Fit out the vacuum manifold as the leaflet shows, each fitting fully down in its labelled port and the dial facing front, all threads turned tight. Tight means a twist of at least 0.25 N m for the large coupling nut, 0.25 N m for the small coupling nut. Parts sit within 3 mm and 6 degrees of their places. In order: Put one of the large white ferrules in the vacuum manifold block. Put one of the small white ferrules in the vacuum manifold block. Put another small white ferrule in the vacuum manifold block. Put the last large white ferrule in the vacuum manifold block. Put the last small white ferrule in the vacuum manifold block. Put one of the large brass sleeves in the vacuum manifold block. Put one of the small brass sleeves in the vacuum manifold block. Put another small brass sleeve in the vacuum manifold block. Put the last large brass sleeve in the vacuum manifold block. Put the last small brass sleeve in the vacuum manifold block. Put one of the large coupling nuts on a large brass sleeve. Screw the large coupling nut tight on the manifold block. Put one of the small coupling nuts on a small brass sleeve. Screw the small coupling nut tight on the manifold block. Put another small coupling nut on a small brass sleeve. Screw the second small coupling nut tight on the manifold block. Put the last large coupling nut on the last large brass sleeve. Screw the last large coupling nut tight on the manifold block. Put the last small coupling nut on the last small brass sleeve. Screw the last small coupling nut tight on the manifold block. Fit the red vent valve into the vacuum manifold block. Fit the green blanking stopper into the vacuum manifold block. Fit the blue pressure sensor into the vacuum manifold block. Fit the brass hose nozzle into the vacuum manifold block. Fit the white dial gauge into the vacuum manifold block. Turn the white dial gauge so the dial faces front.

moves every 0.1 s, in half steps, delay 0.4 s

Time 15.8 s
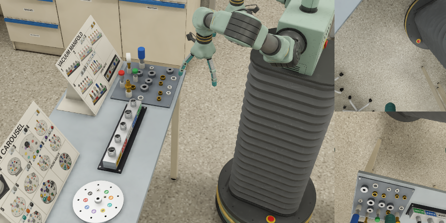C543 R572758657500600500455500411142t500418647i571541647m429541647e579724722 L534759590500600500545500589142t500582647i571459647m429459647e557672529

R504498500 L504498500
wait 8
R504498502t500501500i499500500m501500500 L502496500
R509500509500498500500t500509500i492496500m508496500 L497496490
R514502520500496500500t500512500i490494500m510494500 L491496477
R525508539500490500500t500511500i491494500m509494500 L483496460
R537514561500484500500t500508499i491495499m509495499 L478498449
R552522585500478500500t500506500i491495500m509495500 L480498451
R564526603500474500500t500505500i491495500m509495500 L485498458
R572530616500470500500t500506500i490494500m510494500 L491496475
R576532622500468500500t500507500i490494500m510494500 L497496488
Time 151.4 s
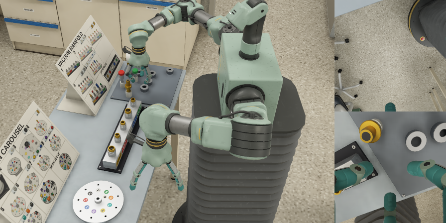C543 R469805638500600500594500534050t500467646i529517646m472516647e525742685 L492758460500600500501500600142t500582647i571459647m429459647e547676422

R530550602500474502500
R524560580500476502500
R516560550502482500500
R511554528502486500500
R505536511
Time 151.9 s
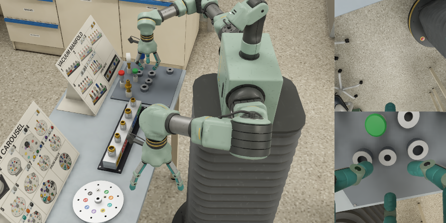C543 R478809668501600500584500555050t500467646i529517646m472516647e543737692 L492758460500600500501500600142t500582647i571459647m429459647e547676422

hold
hold
hold
hold
R502510498
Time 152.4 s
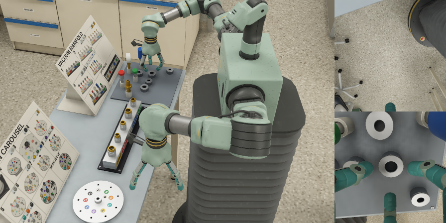C543 R481820679500600500576500565050t500467646i529517646m472516647e546738692 L492758460500600500501500600142t500582647i571459647m429459647e547676422

R502522500
R502530500
R502532500
R502528498
R504524499t500503500i497498500m504498500
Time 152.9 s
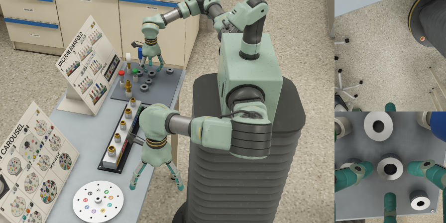C543 R481822679500600500576500565050t500467646i529517646m472516647e546738692 L492758460500600500501500600142t500582647i571459647m429459647e547676422

R502518498t500504500i496498500
R502514500i496498500m504498500
Rt500504500i496498500m504498500
Rt500499500i500499500m501499500
Rt500504499i495497498m506497498
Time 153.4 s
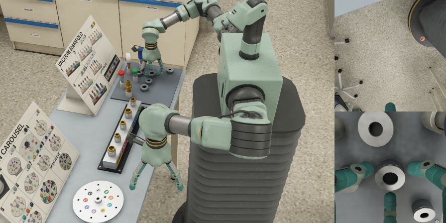C543 R481828679500600500576500565047t500468646i527516646m473516647e545741692 L492758460500600500501500600142t500582647i571459647m429459647e547676422

R502498498t500509497i488493495m513493495
Rt500515494i481489491m519489490
Rt500514495m518490491
Rt500513495i483491492m516490492
Rm515491493
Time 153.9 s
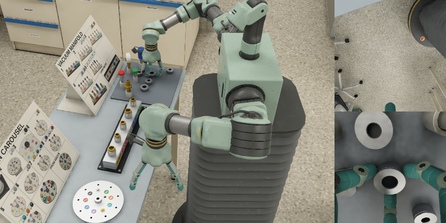C543 R481830679500600500576500565037t500472646i523513646m477513646e544741691 L492758460500600500501500600142t500582647i571459647m429459647e547676422

R502494498t500512496i484491493
R502478498500494500500
R500458496500488500500
R499432492500478500500i485491493m514492493
R498414482500470500500t500511496i486492494m513492494
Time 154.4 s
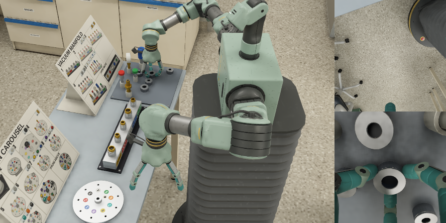C543 R481830679500600500576500565034t500474645i522513645m479512645e544742691 L492758460500600500501500600142t500582647i571459647m429459647e547676422

R494406469500464500500
R491408457500462500500
R487418442500462500500t500510496i487492494m512493495
R485428428500462500500
R481442411500458500500
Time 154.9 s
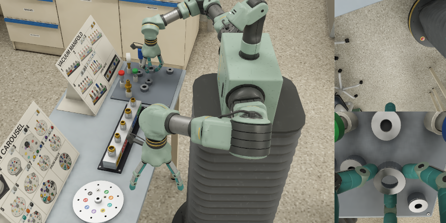C543 R481820677500600500568500574035t500473646i522513646m479512645e546739692 L492758460500600500501500600142t500582647i571459647m429459647e547676422

R476452396500456500500
R474464386500454500500
R473474376500452500500
R471484372500450500500
R472490370500450500500e403512456
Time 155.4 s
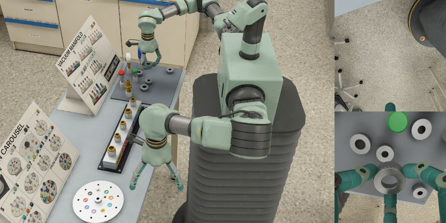C543 R477806665500600500545500589035t500473646i522512646m479512646e543736692 L492758460500600500501500600142t500582647i571459647m429459647e547676422

R472494370498450500500
R470494369498450500500
R470496369500450500500
R470496367500450500500
R470496367500448500500
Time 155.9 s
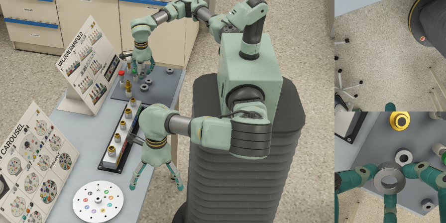C543 R471802640500600500514500599035t500473646i522512646m479512646e527739686 L492758460500600500501500600142t500582647i571459647m429459647e547676422

R472498368500448500500
R472496370500448500500
R472498370498450500500
R470496369498450502500
R470498369498450502500
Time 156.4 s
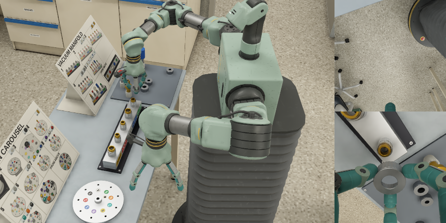C543 R465802617500600500482500598035t500473646i522512646m479512646e507741673 L492758460500600500501500600142t500582647i571459647m429459647e547676422

R472496370500450502500
R472496370500450500500
R470496369500450500500e441498374
R470498369500450500500
R472498370498450502500
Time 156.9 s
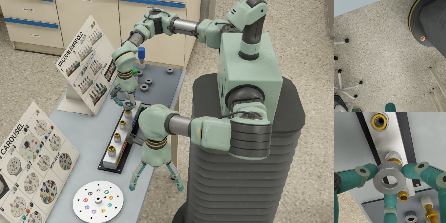C543 R458802588500600500447500585035t500473646i522512646m479512646e489741654 L492758460500600500501500600142t500582647i571459647m429459647e547676422

R471498372498448502500
R471500374498450502500
R473502378500452502500
R477508394500458502500
R482516417500466502500
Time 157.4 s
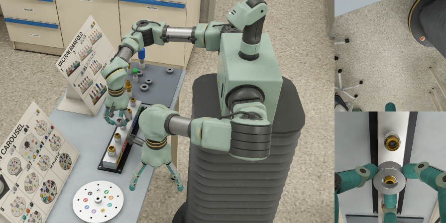C543 R451802562501600500421500562035t500473646i522512646m479512646e478739630 L492758459500600500501500600142t500582647i571459647m429459647e547676422

R490528450
R497534475
R501528494498496500500
R502514500
hold
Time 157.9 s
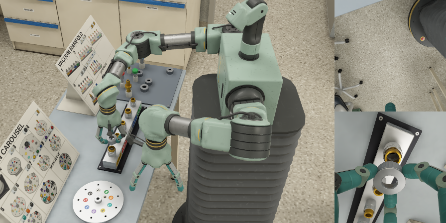C543 R446803542500600501407500538035t500473646i522512646m479512646e473738607 L492758459500600500501500600142t500582647i571459647m429459647e547676422

hold
hold
hold
hold
R503498504
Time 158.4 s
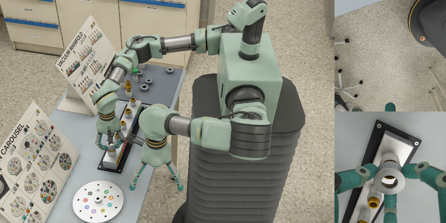C543 R445808539500600500406501533035t500473646i522512646m479512646e473741603 L492758460500600500501500600142t500582647i571459647m429459647e547676422

R503498506
Rt500511496m511492495
hold
hold
R502496502
hold
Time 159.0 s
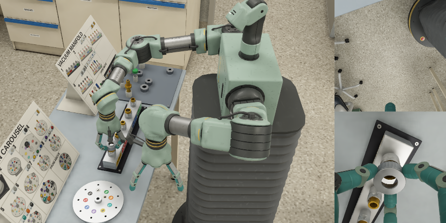C543 R445809539500600500406501533035t500473646i522512646m479512646e473741603 L492758459500600500501500600142t500582647i571459647m429459647e547676422

hold
R502504502
R502510502e503518494
R502516502
R502516502
R502514502
R502510502
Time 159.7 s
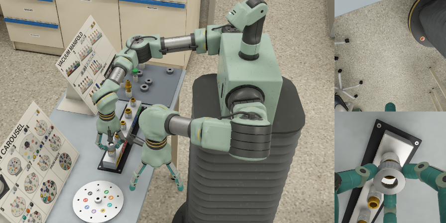C543 R445809539500600500406500533035t500473646i522512646m479512646e474741603 L492758459500600500501500600142t500582647i571459647m429459647e547676422

R502506502
hold
Ri487493495m511494496
hold
hold
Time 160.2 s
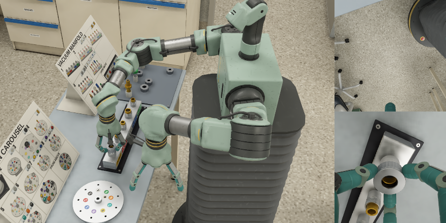C543 R445812539501600500406501533035t500473646i522512646m479512646e474744603 L492758459500600500501500600142t500582647i571459647m429459647e547676422

R501500504500542502500
R502500502500586502500
R502500502500620500500
R502500502500636500500e507534493
R502500502500640500500t500510496i489494495m510494496
R502500502500642500500
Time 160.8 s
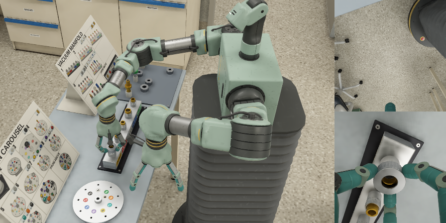C543 R445813539500600500407500537035t500473646i522512646m479512646e474744603 L492758459500600500501500600142t500582647i571459647m429459647e547676422

R501500504500644500500
R500500504500644500500
R500500502500644500500e503512494
R500500502502644502500t500511496i488493495m512494495
R500500504502644502500e500500496
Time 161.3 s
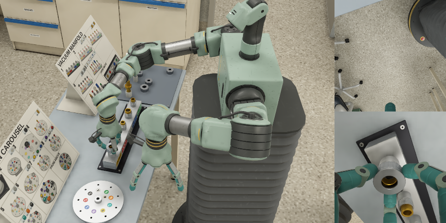C543 R445813539500600500468500595035t500473646i522512646m479512646e475750603 L492758459500600500501500600142t500582647i571459647m429459647e547676422

R500500504502644502500i488492495m513493495e499496494
R500500504500644500500
R500500504500644500500e500502496
R500500504500644500500e500502496
R499500506500644502500e500502498
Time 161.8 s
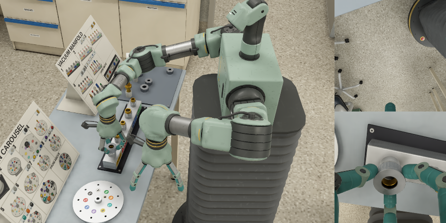C543 R445813539500600500552500586035t500474646i522513645m478512646e476753602 L492758459500600500501500600142t500582647i571459647m429459647e547676422

R499500506500644502500i488492495m511493495e499498496
R499500506500644500500e500502496
R499500506500642500500t500509496i489492495e499498494
R499500506500644500500t500508497e500502496
R501500506502644500500e501500494
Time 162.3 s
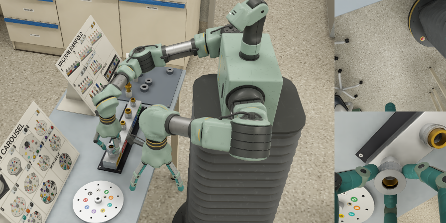C543 R445813538500600500600500497035t500474645i522513646m478513646e476753602 L492758459500600500501500600142t500582647i571459647m429459647e547676422

R501500504500644500500i488492495e501504494
R501500504500644500500e499498494
R501500504500644500500
R501500506500644500500
R501500504500636500500
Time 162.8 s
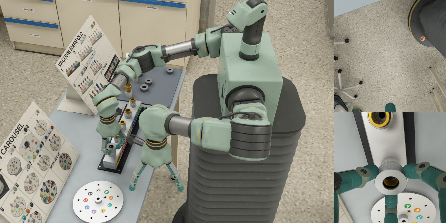C543 R445813538500600500562500422035t500475645i523514646m479514646e476753603 L492758459500600500501500600142t500582647i571459647m429459647e547676422

R501500504500600500500
Rt500509497i486492494m510491496
R501500504500526500500
hold
Ri487493494m509492496
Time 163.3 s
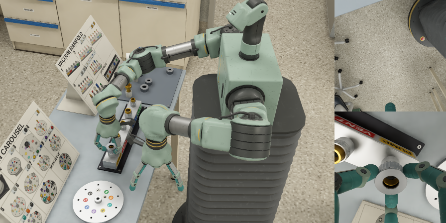C543 R445813539500600500462500407035t500475645i523513646m479514646e476755602 L492758459500600500501500600142t500582647i571459647m429459647e547676422

hold
Rt500506497i490495496m506494497
R504498502t500502499i497498499m502498499
R504496500500492500500t500499500i501500500m499500500
R506494501500454500500t500498500i502501500m498501500
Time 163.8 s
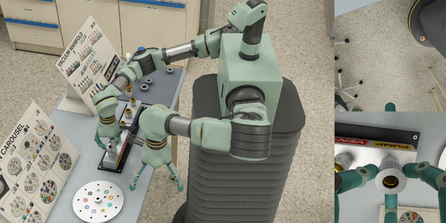C543 R445813539500600500440500420035t500474646i523513646m480513646e477756602 L492758459500600500501500600142t500582647i571459647m429459647e547676422

R504494500500410500500t500497500i502501500m497501500
R504496500500376500500i502501500
R504496500500360500500t500499500m499501500
R502496502500356500500t500499500m498501500
R502496502500354500500m498501500
R502498502500354500500t500498501i501501500m497501500
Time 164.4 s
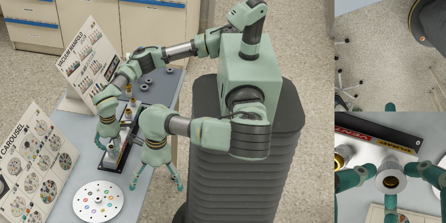C543 R445813539500600500464500407041t500471645i526514646m476515646e476755602 L492758460500600500501500600142t500582647i571459647m429459647e547676422

R502496502500352500500
R504498502500352500500
R502496502498352500500
R504496502498352500500
R502496502500352500500e497480492
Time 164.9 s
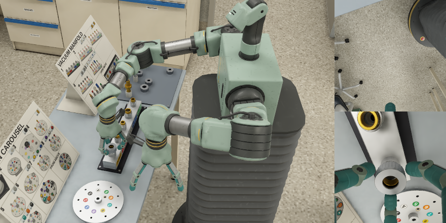C543 R445813538500600500558500419045t500469646i527515646m474516646e475747602 L492758459500600500501500600142t500582647i571459647m429459647e547676422

R502496502500352500500
R504498502500352500500
R504498502500352500500
R504498502500352500500
R502496502500352500500
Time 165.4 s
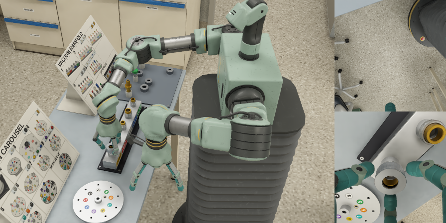C543 R445812538500600500600500496047t500469646i528516646m473516646e474741602 L492758459500600500501500600142t500582647i571459647m429459647e547676422

R502496502498352500500
R502496502500352500500
R502498502500352500500
R502496502500352500500
R502498502500352500500
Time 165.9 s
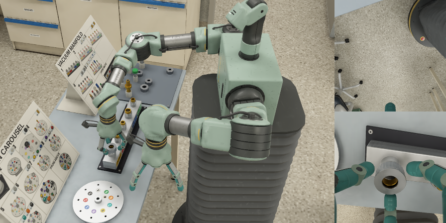C543 R445813538500600500557500582047t500469646i528516646m473516646e473736601 L492758459500600500501500600142t500582647i571459647m429459647e547676422

R502496502500352500500
R504498502500352500500
R504498502500352500500
R504496502500352498500t500504500i497499500m503498500
R502496502500352500500t500505500i497498500
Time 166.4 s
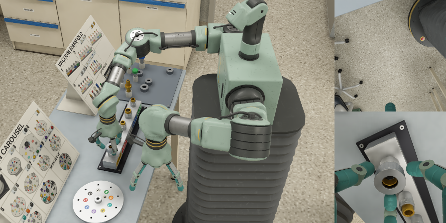C543 R445813538500600500452500587047t500469646i528516646m473516646e473731600 L492758459500600500501500600142t500582647i571459647m429459647e547676422

R502496502500360500500i497498500
R502498502500398500500t500505500i497498500m503498500
R502498502500450500500t500499500i497498500m503498500
R502498502500522500500t500499500i497498501m503498501e500514502
R502498502500584500500t500502499i499500500m501500500
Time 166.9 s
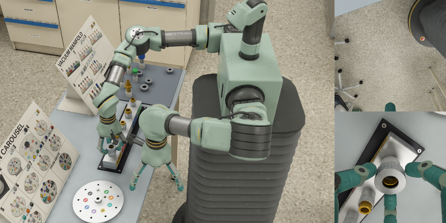C543 R445812538500600500400500506041t500472646i525515646m475515646e473728598 L492758459500600500501500600142t500582647i571459647m429459647e547676422

R501498504500624500500t500511496i489494495m511494495
R503498504500644500500t500519493i479489489m520488489
R504498502500650500500t500522491i475486486m524485486
R504496502500652500500t500516494i483491492m516488492
R502496502500652502500t500514495i484492493m514488493
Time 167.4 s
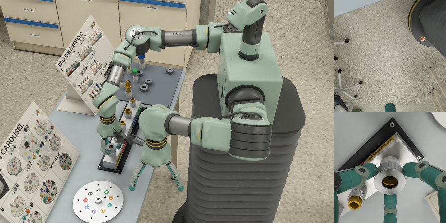C543 R445813538500600500400500490038t500472647i524513647m477514647e473728598 L492758459500600500501500600142t500582647i571459647m429459647e547676422

R502496502500654502500t500515494i482491492m516487492
R502496502500654502500t500517493i481490490m518486490
R504496502500654500500t500518492i479489489m520486489
R504496502500654500500i480489490m519486489
R504496502500654500500
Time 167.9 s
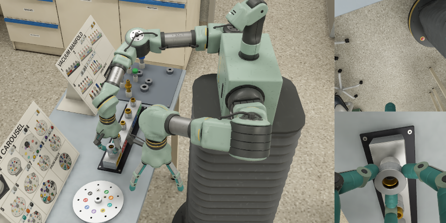C543 R445813538500600500438500578034t500475646i522512646m479514646e473731600 L492758459500600500501500600142t500582647i571459647m429459647e547676422

R504496502500652500500m518486490e502530502
R504496502500652500500
R504496502500652500500
R504496502500654500500t500517493i481490491
R502496502500654500500
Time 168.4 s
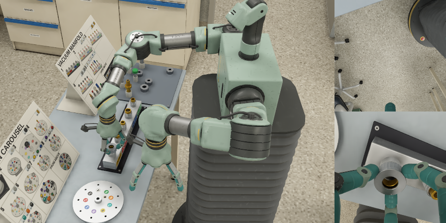C543 R445813538500600500546500589034t500475646i522512646m479514646e473734601 L492758459500600500501500600142t500582647i571459647m429459647e547676422

R502496502500654500500
R502496502502654500500
R502496502502652500500
R502496502500652500500e506536497
R502496502500652500500
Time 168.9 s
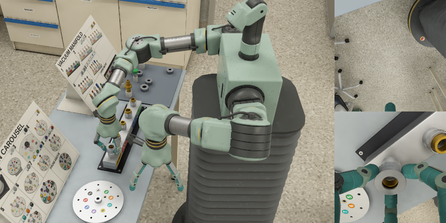C543 R445813538500600500600500505034t500475646i522512646m478514646e473740602 L492758459500600500501500600142t500582647i571459647m429459647e547676422

R504496502500654500500t500512495i487494494m511490494
R502496502500654500500
R502496502500654500500t500513494i485492493m513488493
R502496502500654500500t500512495i487493494m512489494
R502498502500652502500
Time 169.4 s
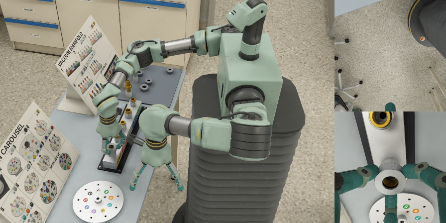C543 R445813538500600500564500423034t500475646i522513646m479514646e474746603 L492758459500600500501500600142t500582647i571459647m429459647e547676422

R502496502500646502500t500514495i485492493m514488493e511540489
R502496502500606500500
R502496502500562500500t500513495m513489494
Ri486493494
Rm512489494
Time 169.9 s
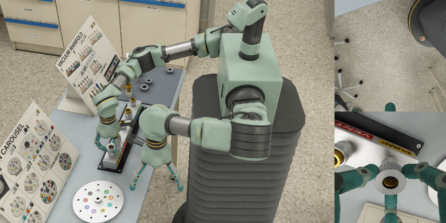C543 R445813538500600500465500406035t500475646i522513646m478514646e476753602 L492758459500600500501500600142t500582647i571459647m429459647e547676422

Rt500515494i484492493m514488493
Rt500516493i483491492m516487491
Rt500513495i486493494m513489494
Rt500504498i495497498m505496498
R502496502500492500500t500499500i501500500m499500500
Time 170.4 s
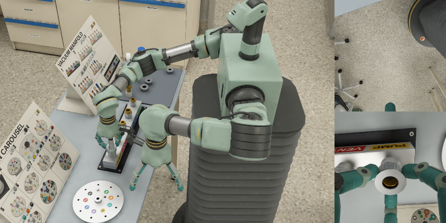C543 R445813538500600500426500432035t500475646i522513646m478514646e477757602 L492758459500600500501500600142t500582647i571459647m429459647e547676422

R502496502500452500500t500498500i502501500m498501500
R502498502500408500500t500497500i503502500m497502500
R502498502500374500500t500497500i503502500m497502500
R504498502500356500500
R504496502500350500500t500498500
R504496502500348500500m499500500
R504496502500348500500t500499500i501500500m499500500
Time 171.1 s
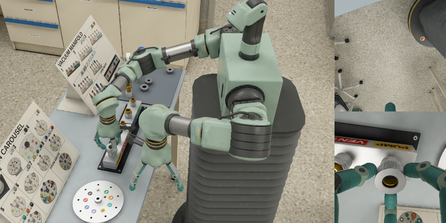C543 R445813538500600500449500414041t500471647i525514646m476515646e477755602 L492758459500600500501500600142t500582647i571459647m429459647e547676422

R504498502500348498500t500499500
R502498502500348498500
R502498502500348500500
R502498502500348500500
R504496502498348500500e497478496
